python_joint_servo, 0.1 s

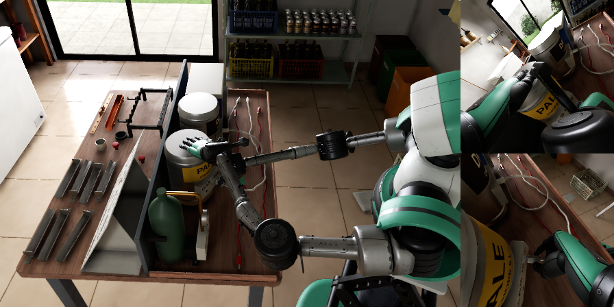R joints 61 -3 -60 50 18 -95 168, 615 -33 92, 59 16 -79, -31 -86 -40, 2, tips 9 37 123, 15 63 126, 7 45 63, -10 43 56, -22 42 50. L joints 79 24 -77 69 68 -47 11, 650 19 221, 15 -10 -98, -80 57 -18, 31, tips 55 -104 74, 26 -144 97, 1 -155 100, -18 -145 97, -40 -123 85. Torso joints 358. Base. Camera 181 769 1080, 33 -66 -68, -90 -45 0
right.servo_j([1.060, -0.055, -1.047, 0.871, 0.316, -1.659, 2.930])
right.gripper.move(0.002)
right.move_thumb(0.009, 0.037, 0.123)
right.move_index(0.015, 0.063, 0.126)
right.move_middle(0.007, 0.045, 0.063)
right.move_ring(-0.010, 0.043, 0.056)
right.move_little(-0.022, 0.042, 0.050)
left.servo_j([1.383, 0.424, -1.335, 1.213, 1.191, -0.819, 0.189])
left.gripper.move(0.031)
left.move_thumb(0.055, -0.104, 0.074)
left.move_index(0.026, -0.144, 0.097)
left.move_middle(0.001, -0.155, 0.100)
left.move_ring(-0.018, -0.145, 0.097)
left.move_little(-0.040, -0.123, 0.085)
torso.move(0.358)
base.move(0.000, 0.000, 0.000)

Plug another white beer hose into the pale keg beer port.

right.servo_j([1.076, -0.075, -1.045, 0.819, 0.314, -1.625, 2.918])
right.gripper.move(0.000)
right.move_thumb(0.018, 0.064, 0.111)
right.move_index(0.021, 0.029, 0.111)
right.move_middle(0.007, 0.045, 0.062)
right.move_little(-0.021, 0.042, 0.050)
left.servo_j([1.381, 0.391, -1.347, 1.156, 1.251, -0.873, 0.118])
left.gripper.move(0.015)
left.move_index(0.030, -0.138, 0.103)
left.move_middle(0.010, -0.124, 0.124)
left.move_ring(-0.016, -0.142, 0.102)
